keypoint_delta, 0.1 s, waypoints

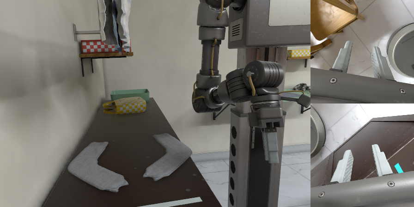R 279 251 503, 1 95 -31, -28 -29 -91, 36. L 720 252 495, 1 95 -30, -69 22 69, 36. Base. Camera 1162, -1 20 98, 100 4 0

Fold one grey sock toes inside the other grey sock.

R500499502501500499501500499 L500499503500500499501500500 B504500500
